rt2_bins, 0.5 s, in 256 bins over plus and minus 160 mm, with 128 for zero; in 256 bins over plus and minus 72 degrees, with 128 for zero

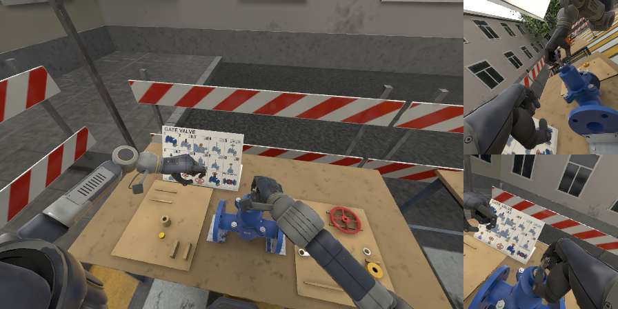R 432 2 1016, 19 35 -92, 97 6 22, 10, tips 17 29 107, 18 65 108, 6 43 74, -10 40 66, -21 39 60. L 478 202 998, 17 -42 -89, -33 83 -45, 13, tips 18 -27 107, 17 -67 107, 6 -43 74, -10 -40 66, -22 -39 59. Base. Camera 113 15 1514, 70 12 -70, 17 -99 0

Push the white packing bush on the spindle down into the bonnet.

0 128 128 127 129 126 122 228 128 128 128 128 128 128 128 128 128 128 128 128 128 128 128 128 128 128 128 128 128 219 128 128 128 128 128 128 128 128 128 128 128 128 128 128 128 128 128 128
